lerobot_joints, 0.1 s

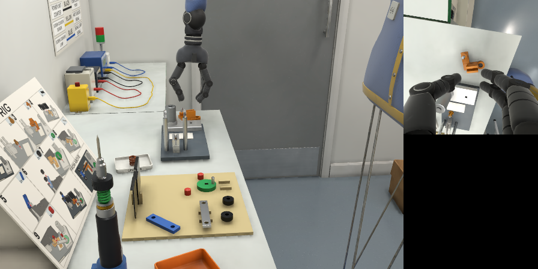R joints 110 65 -121 116 -68 2 -51, 661 -422 94, 7 10 -99, -98 -17 -8, 41, tips 0 -32 177, 15 31 178, -15 31 178. Torso joints 688. Camera 621 990 520, 0 -93 -38, -100 0 -1
{"j1.pos": 109.5, "j2.pos": 65.1, "j3.pos": -120.9, "j4.pos": 115.6, "j5.pos": -67.9, "j6.pos": 2.3, "j7.pos": -51.0, "grip.pos": 27, "thumb_x.pos": 0.0, "thumb_y.pos": -32.3, "thumb_z.pos": 176.6, "index_x.pos": 15.2, "index_y.pos": 31.2, "index_z.pos": 178.3, "middle_x.pos": -15.2, "middle_y.pos": 31.3, "middle_z.pos": 178.2, "t1.pos": 688.5}

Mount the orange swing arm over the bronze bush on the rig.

{"j1.pos": 109.8, "j2.pos": 60.9, "j3.pos": -122.7, "j4.pos": 114.1, "j5.pos": -71.0, "j6.pos": 2.5, "j7.pos": -59.0, "grip.pos": 27, "thumb_x.pos": 0.0, "thumb_y.pos": -32.6, "thumb_z.pos": 176.7, "index_x.pos": 15.2, "index_y.pos": 30.4, "index_z.pos": 177.5, "middle_x.pos": -15.2, "middle_y.pos": 31.2, "middle_z.pos": 178.2, "t1.pos": 688.1}
